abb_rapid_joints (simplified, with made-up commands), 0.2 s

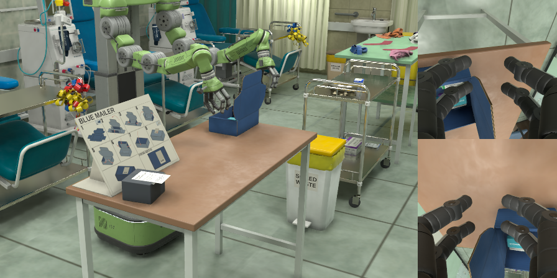R joints 4 39 35 35 54 -119 -139, 719 -185 158, 24 22 -95, -97 6 -23, 34, tips 19 -25 147, 18 25 146, -18 25 146, -18 -25 146. L joints 11 33 31 56 60 -129 -134, 695 259 175, 32 -17 -93, 95 12 30, 38, tips 18 27 147, 18 -27 147, -18 -27 146, -18 26 146. Torso joints 686. Base. Camera 2085 -2026 794, -58 75 -32, 79 61 0
T_ROB_R: MoveAbsJ [4.2,39.1,35.2,35.3,53.8,-118.5,-139.3], v10, fine, tool0;
T_ROB_R: g_MoveTo 34.2;
T_ROB_R: Set_thumb [18.9,-25.3,146.7];
T_ROB_R: Set_index [18.4,24.9,146.4];
T_ROB_R: Set_middle [-18.4,25.0,146.2];
T_ROB_R: Set_ring [-18.4,-24.6,146.3];
T_ROB_L: MoveAbsJ [11.0,33.3,30.7,56.3,59.9,-129.4,-133.9], v10, fine, tool0;
T_ROB_L: g_MoveTo 37.8;
T_ROB_L: Set_thumb [18.5,27.0,146.5];
T_ROB_L: Set_index [18.4,-26.8,146.6];
T_ROB_L: Set_middle [-18.4,-26.7,146.4];
T_ROB_L: Set_ring [-18.4,26.4,146.4];
Set_torso [685.7];
Set_base [0.0,0.0,0.0];

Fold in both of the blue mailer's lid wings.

T_ROB_R: MoveAbsJ [1.8,47.4,27.9,33.0,52.0,-113.6,-150.3], v300, fine, tool0;
T_ROB_R: g_MoveTo 34.6;
T_ROB_R: Set_thumb [18.8,-25.5,146.7];
T_ROB_R: Set_index [18.4,24.9,146.3];
T_ROB_R: Set_middle [-18.4,25.4,146.3];
T_ROB_R: Set_ring [-18.4,-25.0,146.4];
T_ROB_L: MoveAbsJ [11.0,33.2,30.8,56.4,60.1,-129.5,-133.7], v10, fine, tool0;
T_ROB_L: g_MoveTo 37.7;
T_ROB_L: Set_thumb [18.5,27.2,146.3];
T_ROB_L: Set_index [18.4,-26.8,146.2];
T_ROB_L: Set_middle [-18.4,-27.1,146.5];
T_ROB_L: Set_ring [-18.4,26.9,146.3];
Set_base [0.1,-0.1,0.0];
